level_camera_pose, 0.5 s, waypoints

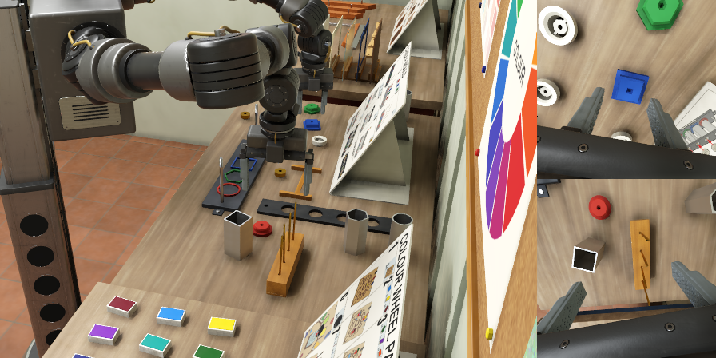R 26 676 1085, 0 100 0, 99 0 -12, 110. L 138 803 1709, 0 100 0, 100 0 3, 56. Base. Camera 860, 1 52 85, 100 -2 0
R507669521500600500599500488110 L535701677500600500600500503056 B500500500

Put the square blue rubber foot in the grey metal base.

L536710677500600500600500503056
